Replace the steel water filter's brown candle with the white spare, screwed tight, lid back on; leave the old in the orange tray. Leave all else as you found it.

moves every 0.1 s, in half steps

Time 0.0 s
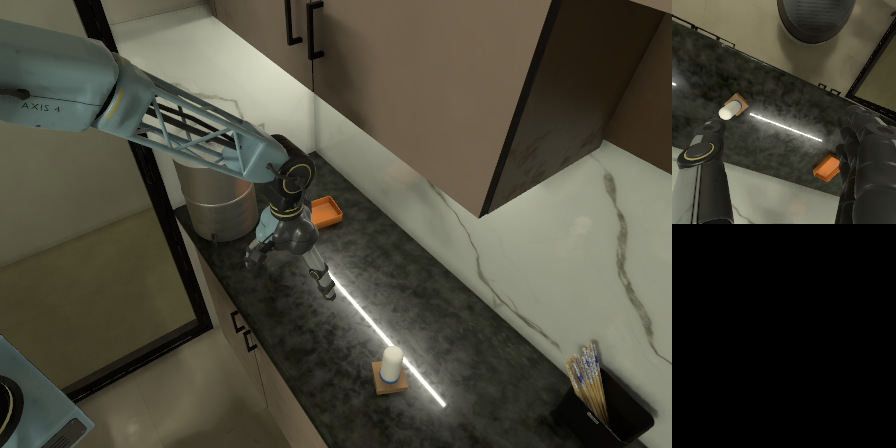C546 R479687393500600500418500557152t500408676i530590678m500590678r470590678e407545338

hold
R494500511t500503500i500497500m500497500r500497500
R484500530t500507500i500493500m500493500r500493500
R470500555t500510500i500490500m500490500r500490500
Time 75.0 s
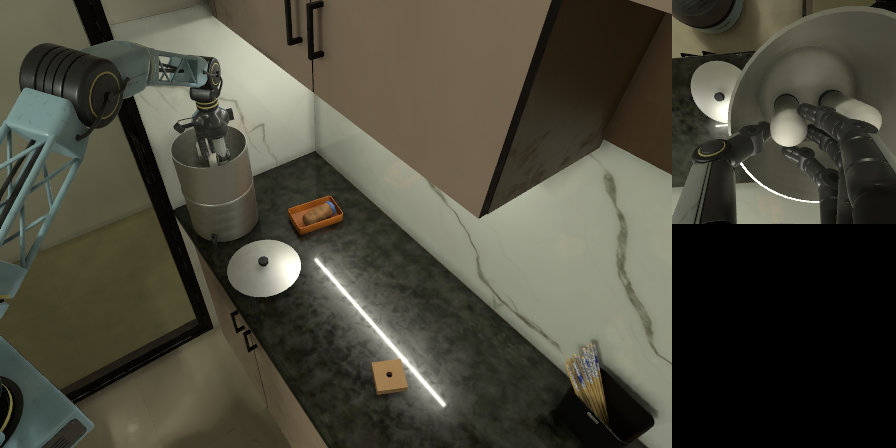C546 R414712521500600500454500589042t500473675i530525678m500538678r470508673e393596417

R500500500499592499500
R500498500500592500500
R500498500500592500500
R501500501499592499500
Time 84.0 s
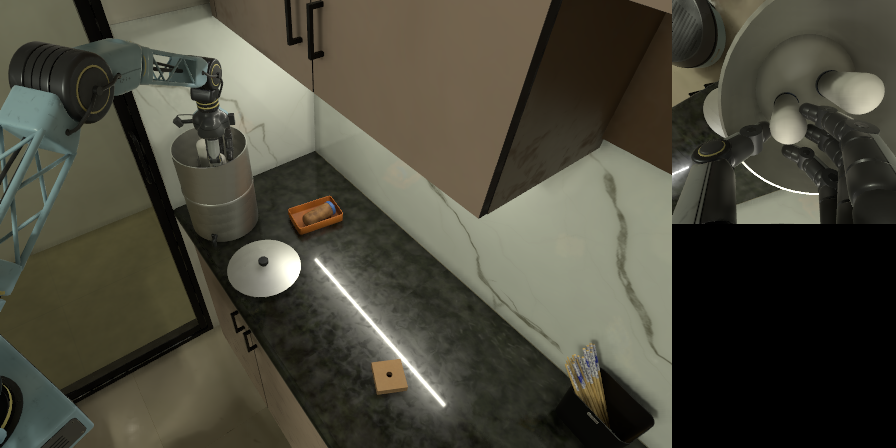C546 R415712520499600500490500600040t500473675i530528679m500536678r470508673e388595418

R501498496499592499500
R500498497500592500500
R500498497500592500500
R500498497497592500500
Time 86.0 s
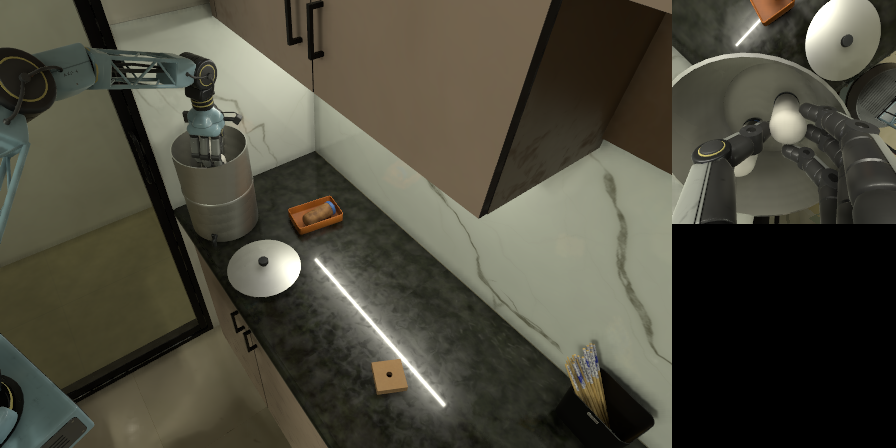C546 R411712523500600500488500401040t500472675i530528678m500536678r470508673e356604428

R501498496500520500500
hold
hold
R500498494500500500500t500523492i500484496m500485497
R500496494t500508498i500495499m500495499
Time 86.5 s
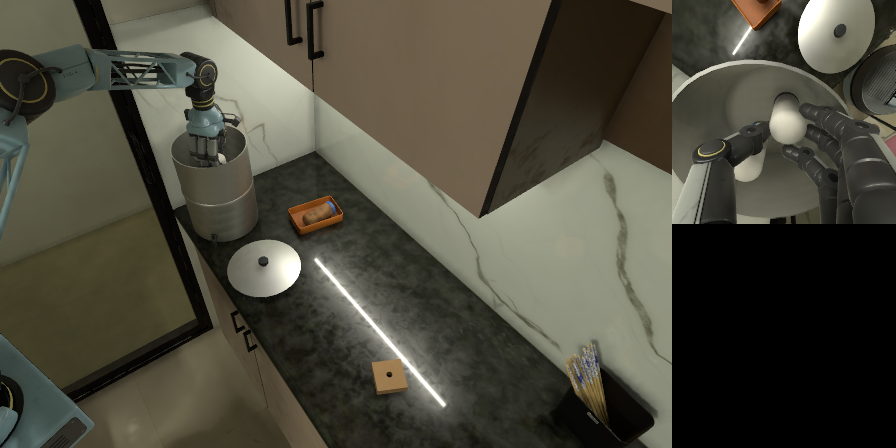C546 R411712523500600500473500404040t500472675i530528678m500536678r470508673e356605428

R500494494t500499500i500501500m500501500
R500492494r500501500
R500484497t500500499i500501500m500501500r500502500
R499472499500496500500t500501499i500501500m500501500
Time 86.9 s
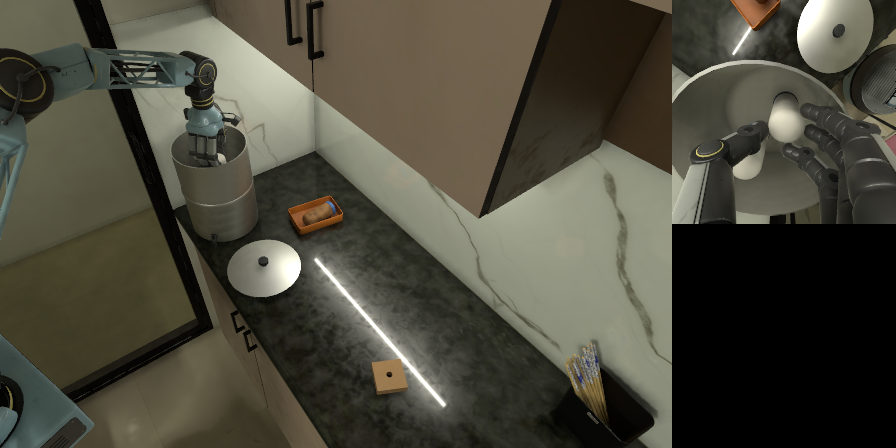C546 R411710523500600500473500404045t500469676i530529679m500537678r470509673e356604428

R499464499500476500500t500499499i500503500m500503500r500504500
R497462497500452500500t500494500i500506499m500507500r500512502
R499472493500432500500t500490500i500509499m500510500r500521504
R497482492500418500500t500491500r500524504
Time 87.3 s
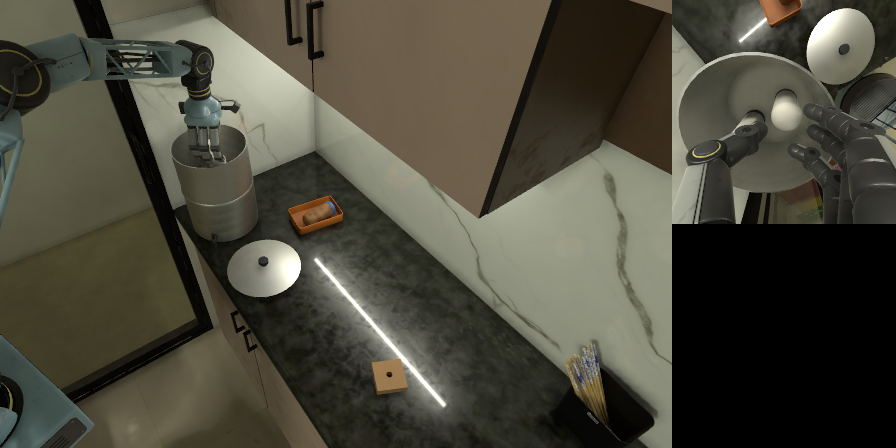C546 R411703522500600500505500400055t500465676i530535678m500543678r470520675e358599425

R500490492500412500500i500505500r500518503
R501494493500412500500m500501500r500511501
R503498492500412500500t500498500m500499500
R504500493500412500500m500498500e521486490
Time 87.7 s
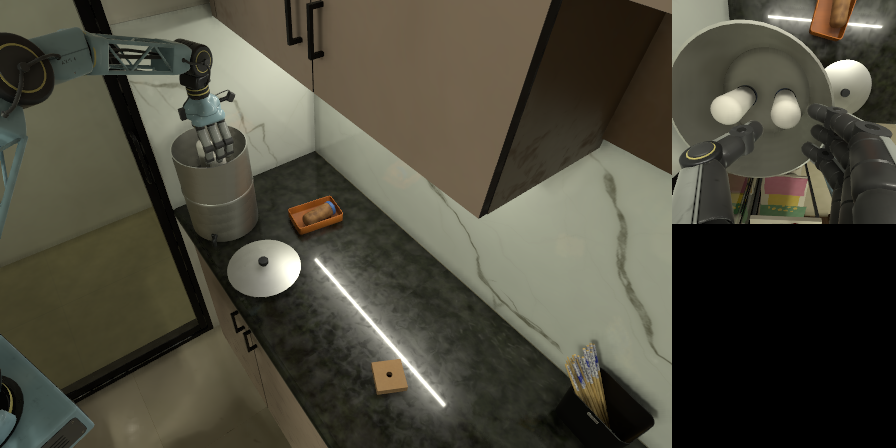C546 R411702520500600500566500425064t500459676i530539678m500547678r470538678e362594422

R506500494500412500500m500497500e523490491
R504500496499412501500m500497500e528490491
R507498496499412501500m500497500
R507498496501412501500m500497500
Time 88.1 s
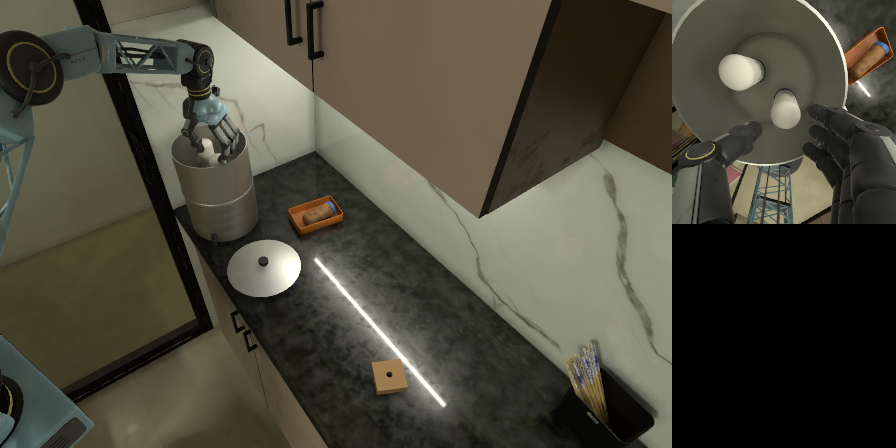C546 R412702519500600500598500482062t500459676i530539678m500544678r470539678e368592421

R506500497501412501500m500496500
R506500500500412500500
R506500500500412500500m500497500
R506500500500412500500
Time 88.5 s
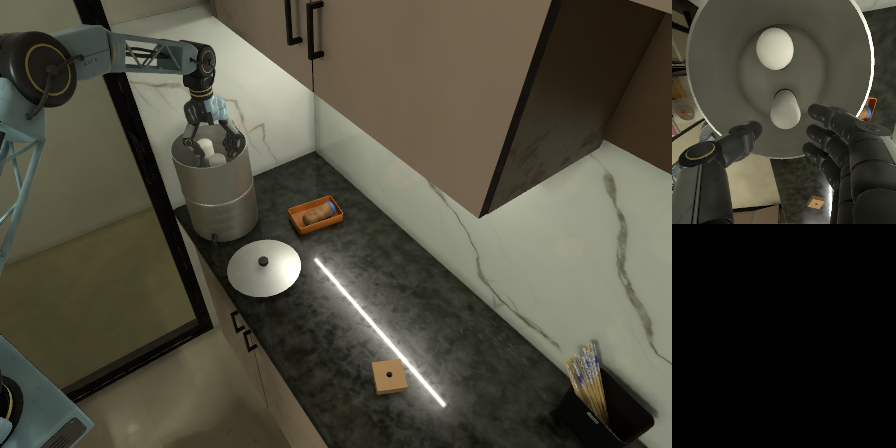C546 R413702519500600500588500547059t500459676i530539678m500541678r470539678e375590419

R506498500500412500500
R504498504500412500500
R504500504500412500500
R503500503500410500500
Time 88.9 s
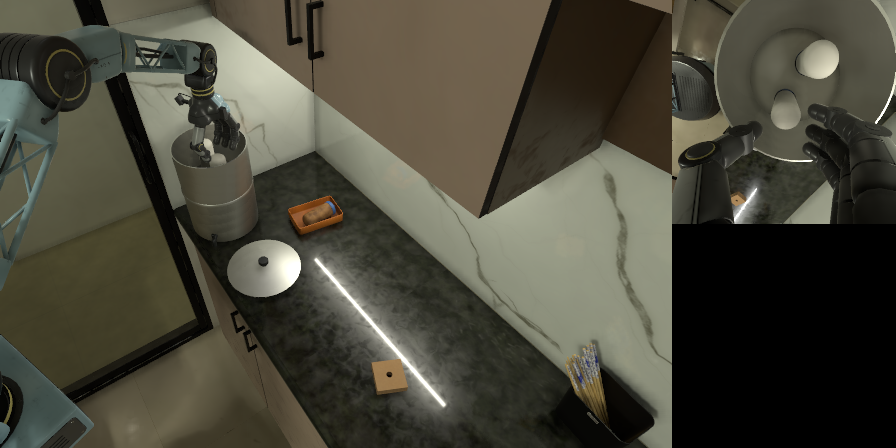C546 R414702520500600500540500592058t500459676i530539678m500540678r470539678e382590417

R501500504500410500500
R501500504500410500500
R500500503500408500500
R500500503500408500500
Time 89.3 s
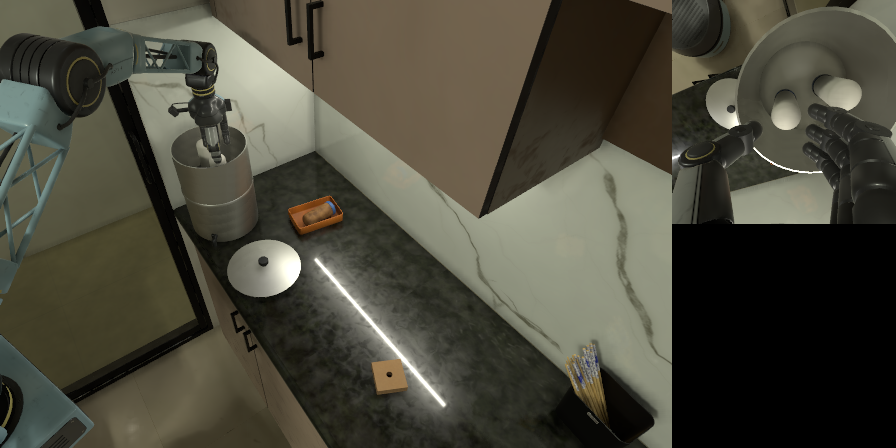C546 R414702521501600500480500598058t500459676i530539678m500540678r470539678e388591416

R499500501499410501500
R499500501499410501500
R500500503500412500500
R499498501501412501500
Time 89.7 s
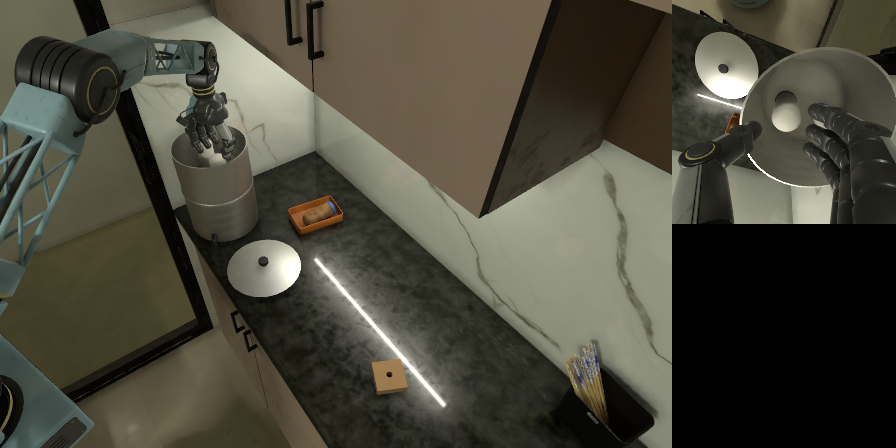C546 R414702521500600500417500556058t500459676i530539678m500540678r470539678e394593415

R497498500501412501500
R499500499500412500500
R499500499500412500500
R500502500500414500500e518508496
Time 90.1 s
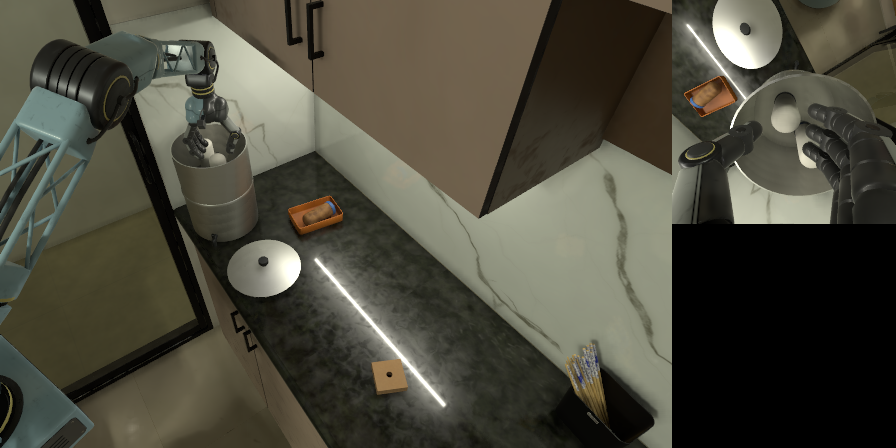C546 R413702521500600500400500493058t500459676i530539678m500540678r470539678e400594413

R500510500500422500500
R499518499500436500500
R500530500500458500500
R500536500501480501500
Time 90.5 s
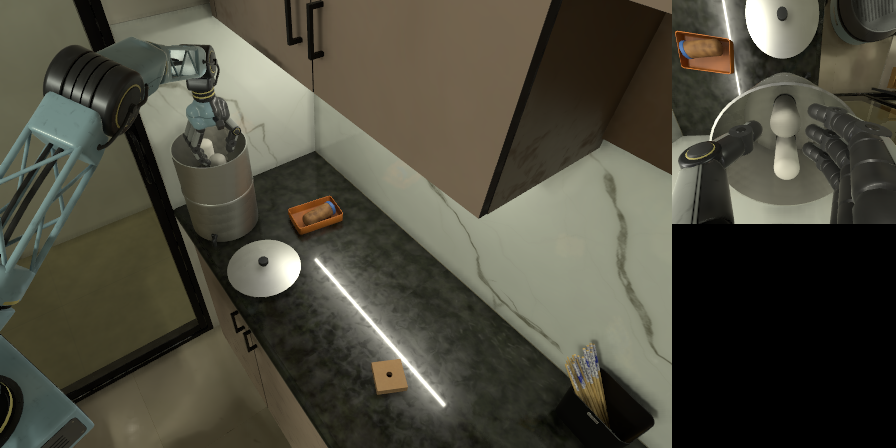C546 R414706521500600499415500447058t500459676i530539678m500540678r470539678e404597414

R497536500501494501500
R500524500t500502500i500498500m500498500r500498500
R501510499501502499500t500505500i500494500m500494500r500495500
R501502499501504499500t500509500i500491500m500491500r500491500
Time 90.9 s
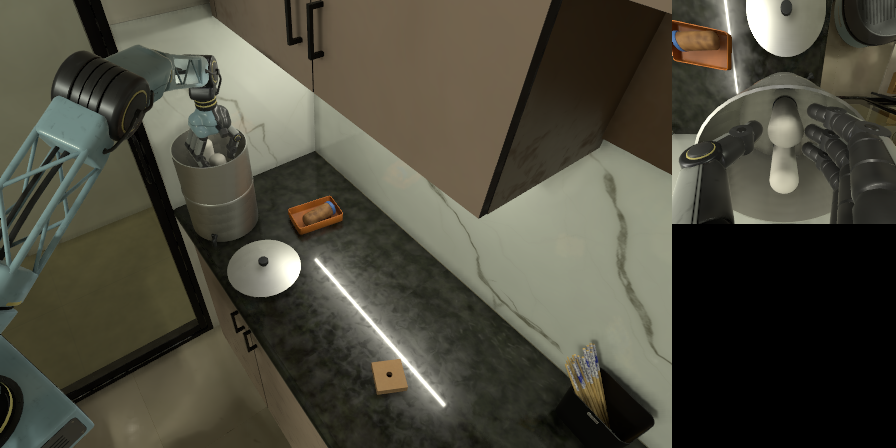C546 R413711521500600500416500445054t500460676i530537678m500538678r470537678e404599414

R500500500500508500500t500511500i500489500m500489500r500489500
R500498500500512500500t500511500i500489500m500501500r500489500
R501500501500518500500t500500501i500488500r500489500
R500500500500530500500t500498500i500488500m500501499r500489500
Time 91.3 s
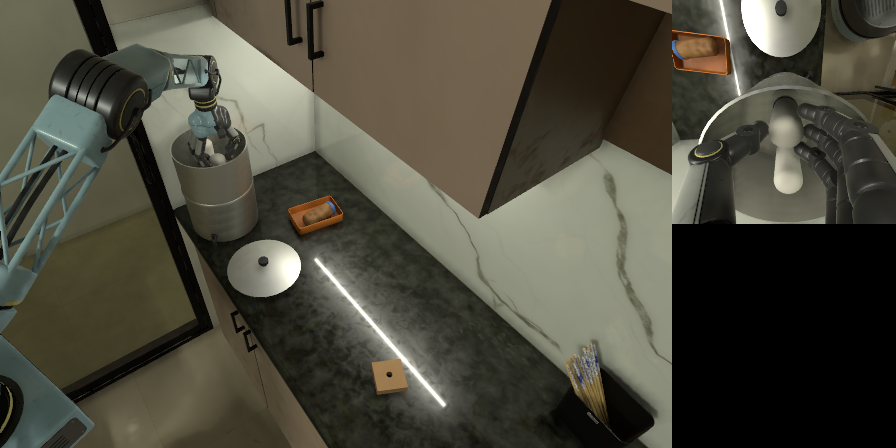C546 R414711521500600500413500451045t500467676i530526678m500537679r470526678e404599414

R499500499500546500500i500489500r500489501
R500500497500562500500t500511497i500499499m500494499r500499499
R501500499500578500500t500523493i500496497m500488498r500496497
R501500499500586500500t500533487i500491494m500483496r500490494
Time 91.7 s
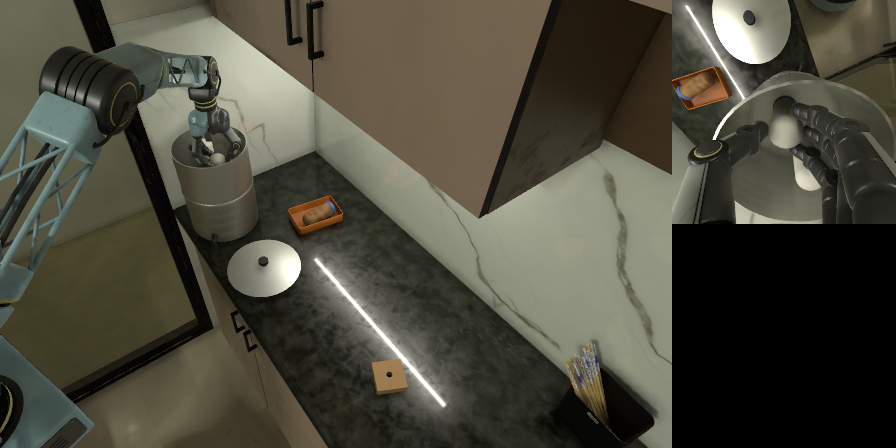C546 R414712521500600500400500497043t500469676i530517677m500536678r470520678e400597415

R499498499500588500500i500489494m500482495r500487494
R497498500500590500500t500530488i500489496m500479495r500487495
R497498500500590500500m500478495
R499498501500590500500
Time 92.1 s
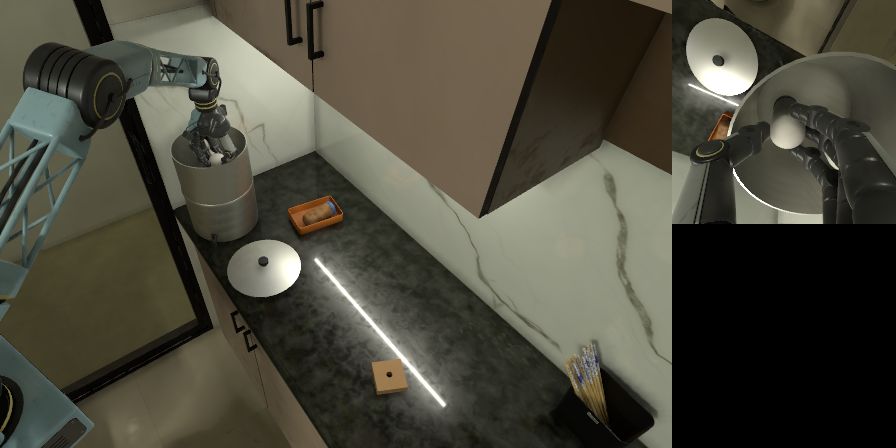C546 R414712520500600500420500560042t500471675i530515676m500537678r470518676e394595417

R499498501500590500500
R499498501500590500500
R500498503500590500500
R500498503500590500500
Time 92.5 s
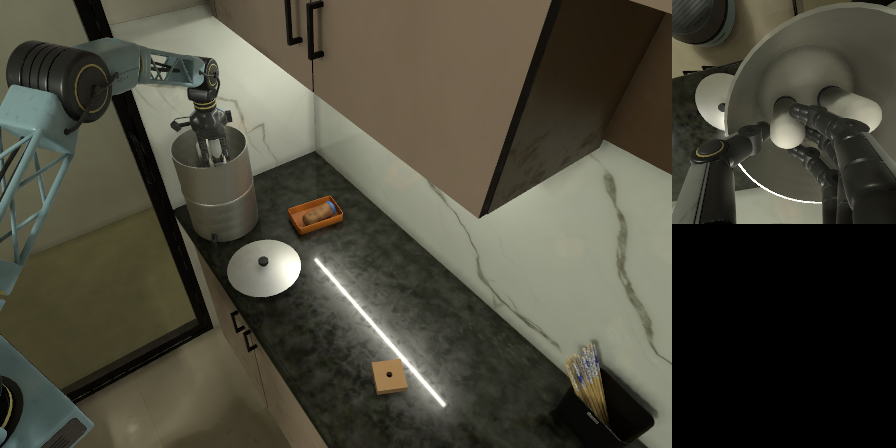C546 R413712520500600500475500597042t500471675i530515676m500537678r470517676e387595418

R501498504500590500500
R501498504500588500500i500491497r500490497
R503498503499580499500
R504498504499570499500
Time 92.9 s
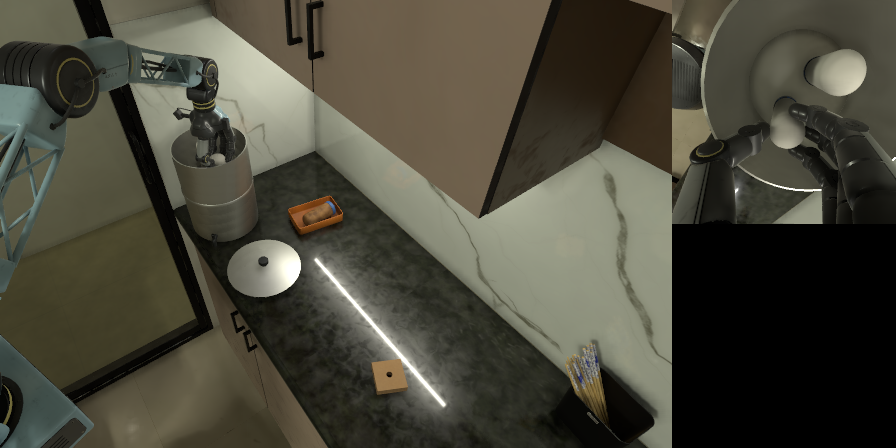C546 R412712520499600500539500592042t500471675i530514676m500536678r470517677e381595420

R506498503500562500500
R506498503500558500500
R507498501500554500500t500531487i500496498m500478494r500489496
R507498501500550500500i500500499r500487495
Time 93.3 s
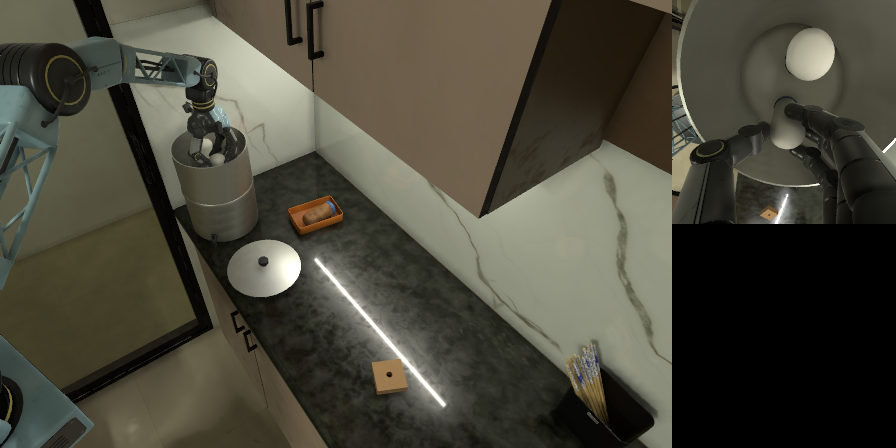C546 R412712521500600500572500569042t500471675i530508675m500537678r470519677e377595421

R508498500500550500500
R508498500500548500500i500504501m500477494r500485494
R510496501501542499500
R511496500501532499500i500508503m500475494r500484494
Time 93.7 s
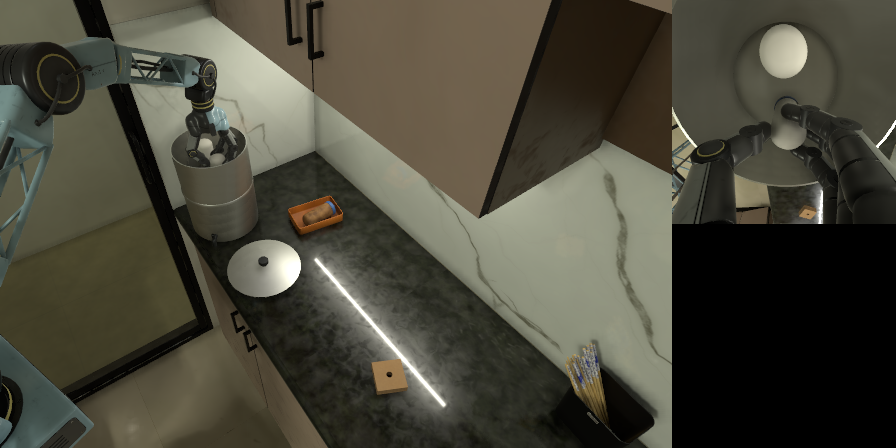C546 R411712521500600500589500545042t500472675i530504673m500538678r470520677e374596422

R511496500500522500500i500510504
hold
Ri500512504m500474493
hold
Rt500519493i500508503m500483496r500489496
R513494499t500505499i500502501m500496500r500497500
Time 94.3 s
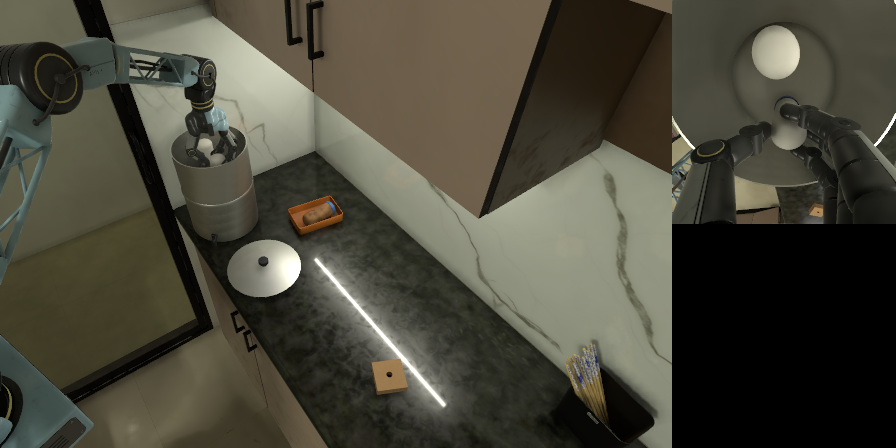C546 R411712521500600500592500540042t500472675i530503673m500538678r470520677e374596422

Rt500499500i500501500m500501500r500501500
R513492499i500502500
R510488499m500501500r500501500
R510478499t500501499i500505501m500501500r500502500
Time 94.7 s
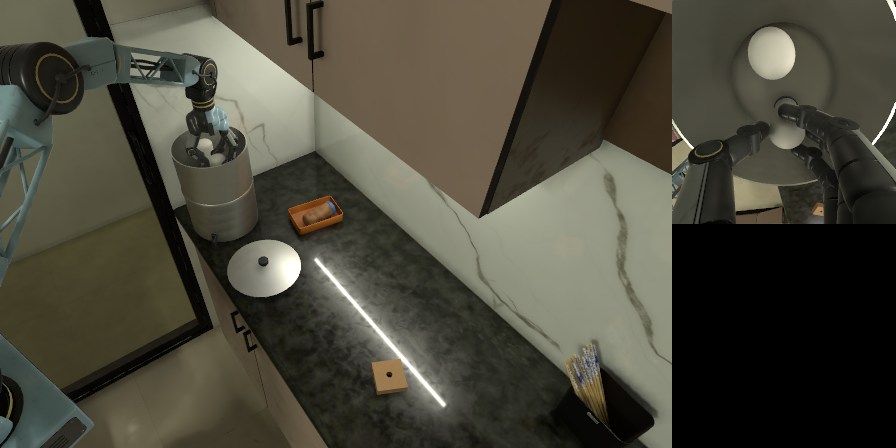C546 R412711521500600499593500537047t500469676i530501672m500539678r470522678e374596422

R507468499t500499499i500509502m500504500r500504500
R506460500t500494500i500519504m500507500r500511500
R501460499500498500500t500489500i500524504m500510500r500515500
R500460497500496500500t500490501i500525504r500513500
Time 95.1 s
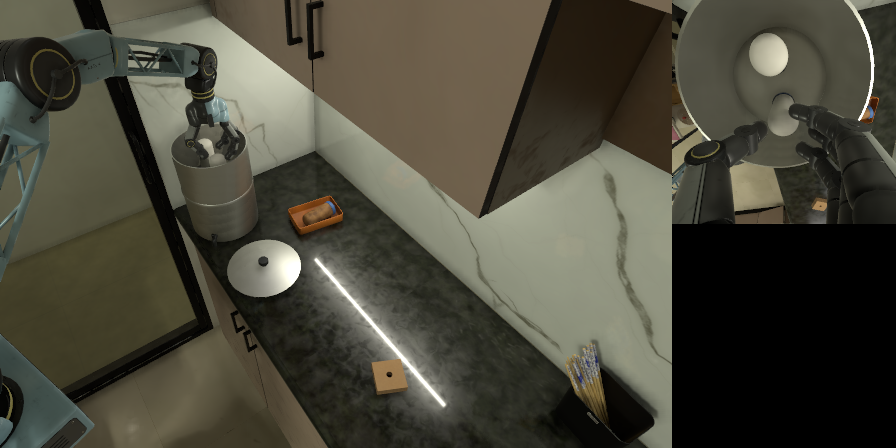C546 R413704521500600500593500536058t500464675i530519676m500545678r470531678e374593420

R507462490500492500500t500499500i500515502m500500499r500503500
R521470476500480500500t500501500i500510501m500498499r500501500
R538480459500468500500t500502500m500497500
R555484442500458500500e528460466
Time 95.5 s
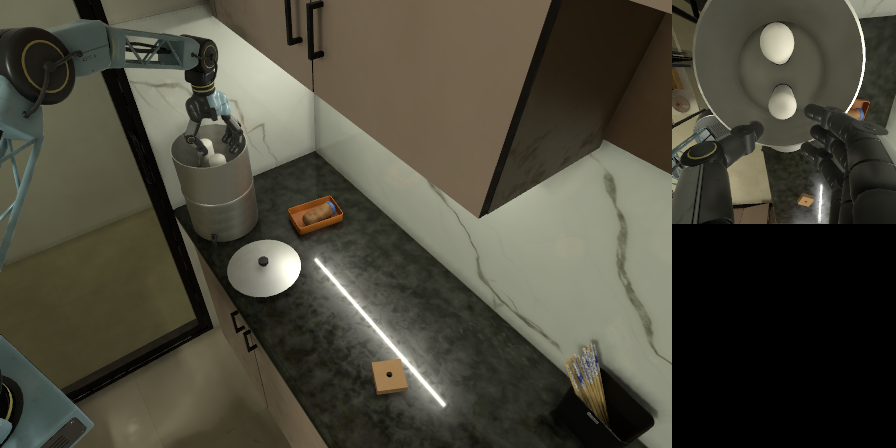C546 R417697516500600500587500549062t500461676i530535678m500546678r470536678e376587416

R565486432499448501500m500498500
R566492425499438501500m500497500
R566506425500434500500m500497500
R556526429500436500500m500497500
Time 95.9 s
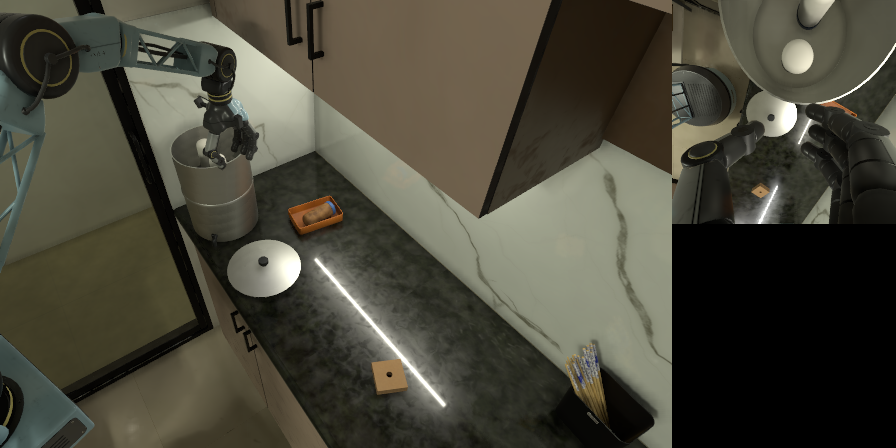C546 R431696501500600501557500582059t500461676i530536678m500544678r470537678e386577406

R544546442500438500500m500497500
R531570455499442499500m500497500
R521586462499446499500m500496500
R516596467500444500500
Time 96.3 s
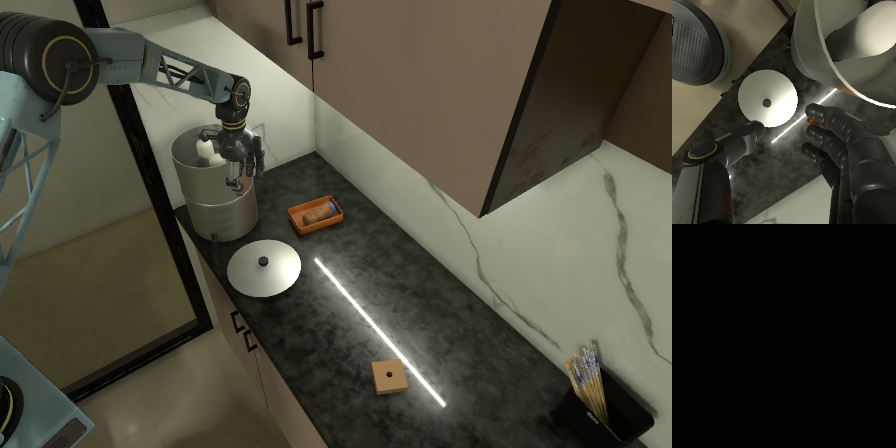C546 R438710490500600500516500599055t500461676i530536678m500540678r470537678e395578403

R516598467500442500500m500497500
R516598467500444500500m500497500
R514598469500444500500
R513598470500442500500
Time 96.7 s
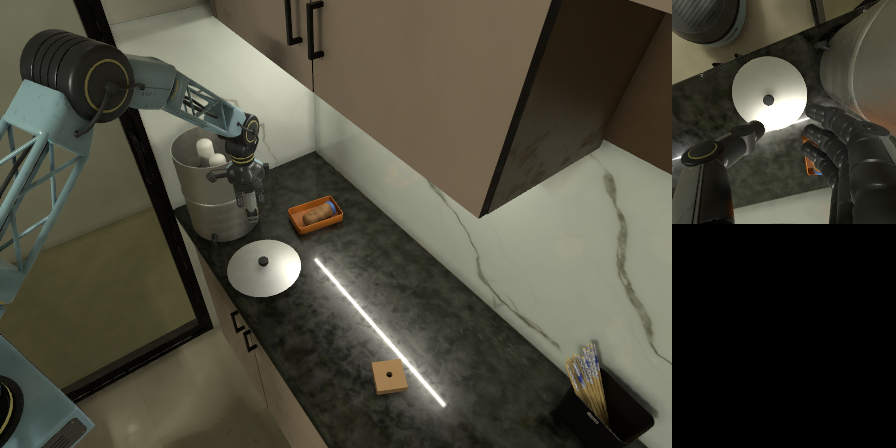C546 R442732483500600500473500596052t500461676i530536678m500537678r470537678e406586405

R514600469500442500500
R513600470503444500500
R511596472503446500500
R511584475501452499500
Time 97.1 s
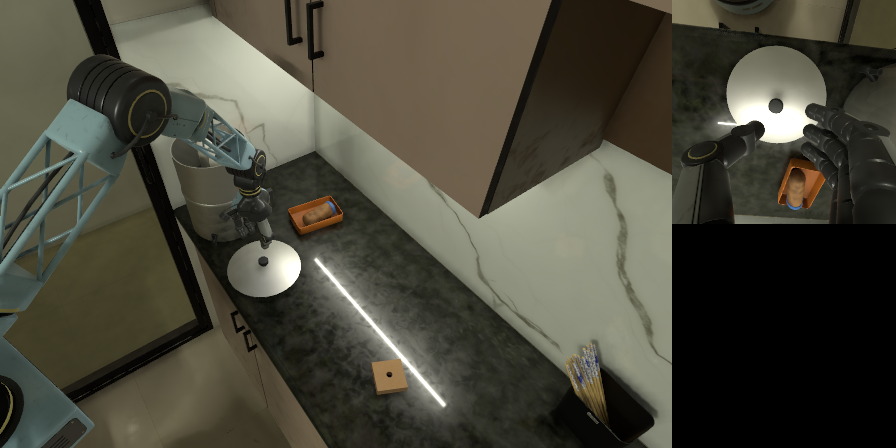C546 R444754477500600500435500576052t500461676i530536678m500537678r470537678e417597406

R510570479500460500500
R506552486500470500500
R506534489501480499500
R500514494
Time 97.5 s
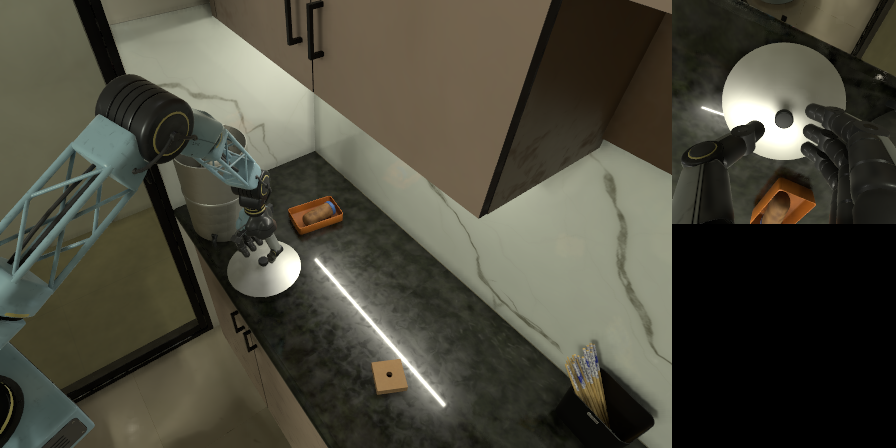C546 R446765474500600500419500559052t500461676i530536678m500537678r470537678e423605407

hold
R500498500
hold
hold
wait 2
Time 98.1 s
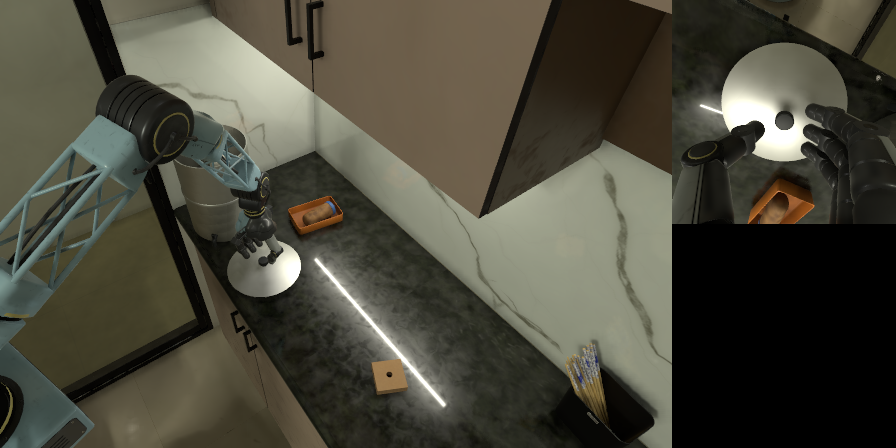C546 R446766473500600500418500557052t500461676i530536678m500537678r470537678e423605407

R504516499503500506500
R506532497506500511500
R508538497507500513500
R507532499509500511500t500501500i500499500m500498500r500498500
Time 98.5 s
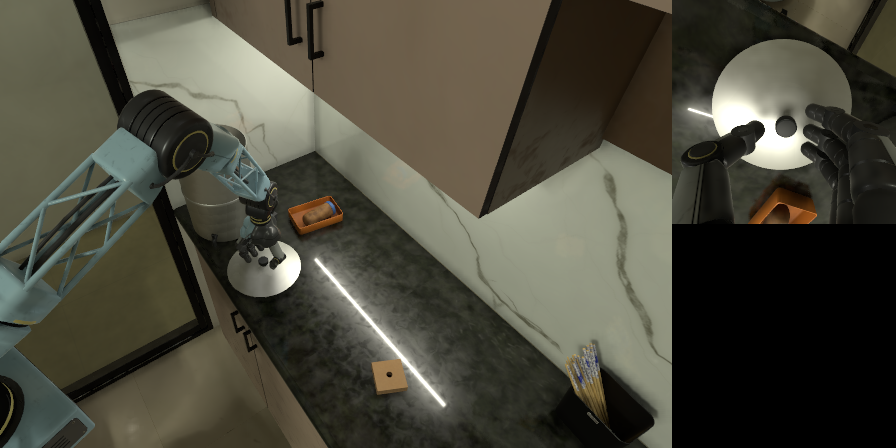C546 R447773473493600504418492557051t500461676i530536678m500537678r470537678e430610404

R504520499t500505500i500496500m500495500r500495500
R501508499t500508500i500492500m500492500r500492500
R500502500t500511500i500490500m500490500r500490500
Rt500511500i500489500m500489500r500489500
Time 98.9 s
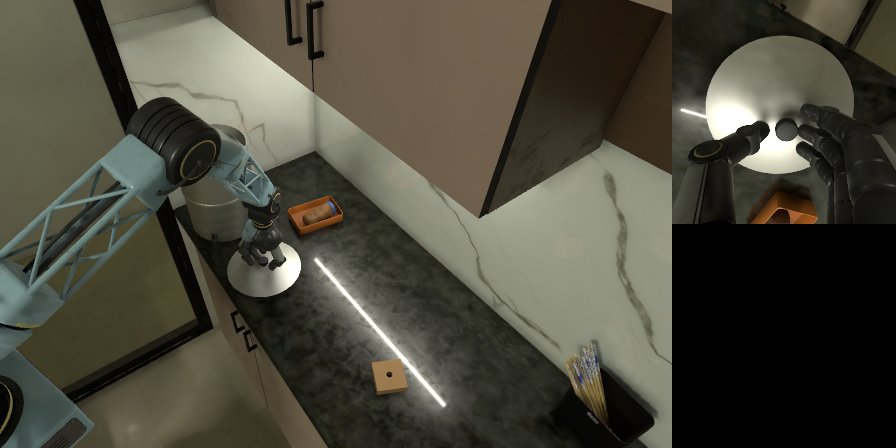C546 R447775473492599506418490557035t500470676i530528678m500528678r470528678e434613403

Rt500511500i500489500m500488500r500488500
Rt500511500i500489500m500501500r500488500
Rt500504499i500499500m500497499r500499500
Rt500514494i500496498m500490496r500496497
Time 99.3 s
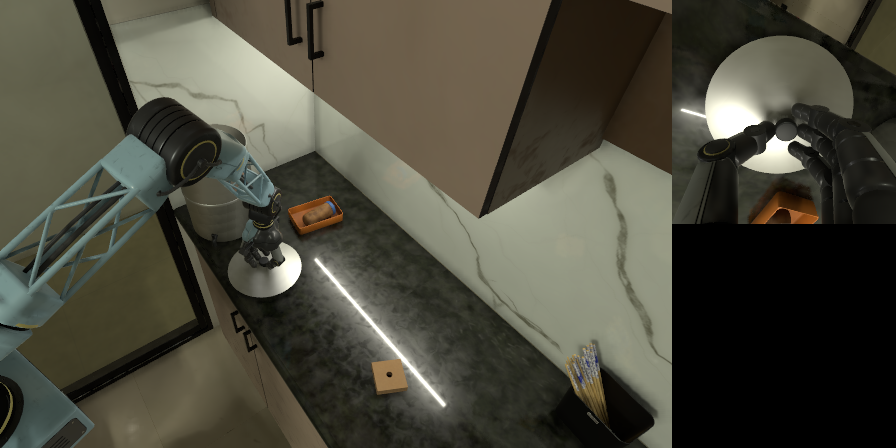C546 R447774473492599506418490557027t500477676i530519678m500527679r470518678e434613402

Rt500523488i500492495m500481493r500492495
Rt500526487i500489495m500479493r500489495
Rt500526488i500490497m500476493r500490497
Rt500523490m500474492
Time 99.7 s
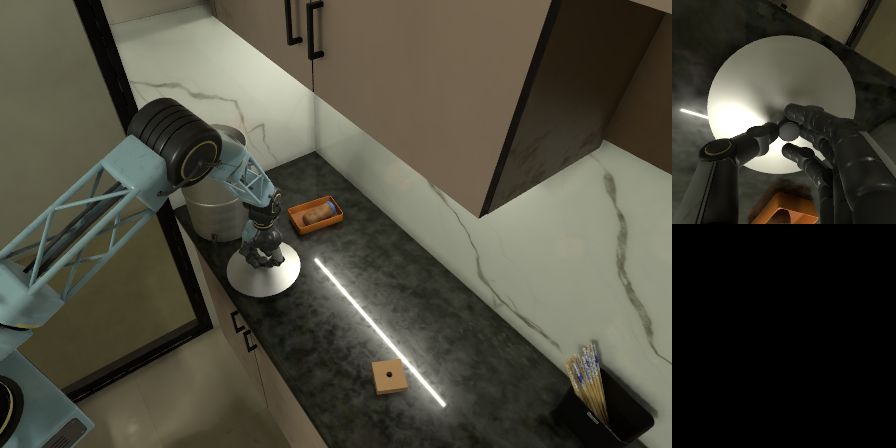C546 R447775473491599506418490557023t500483673i530508673m500530679r470507673e434613402

Rm500471491
R500500500500500500500i500498500m500469490r500498500
R500496500i500498500m500468490r500498500
R499478499
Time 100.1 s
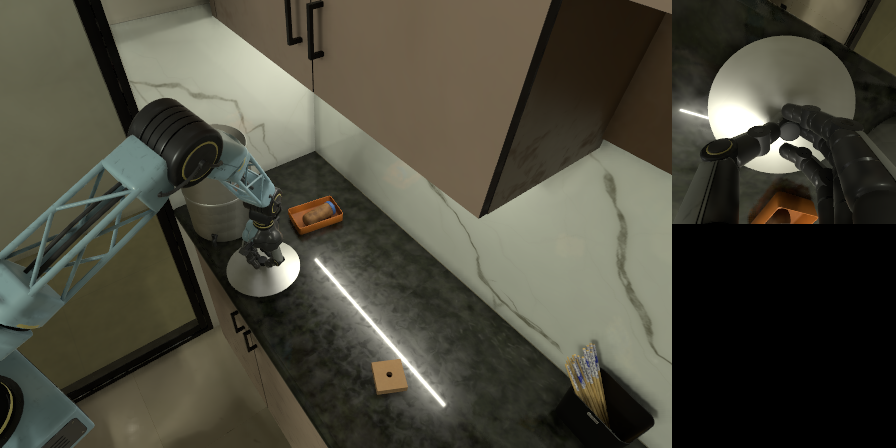C546 R447774473491599506418489557023t500484673i530505673m500530680r470505673e434613402

R499458499
R499446499t500521490i500499499m500466488r500498499
R500444497
R501458499
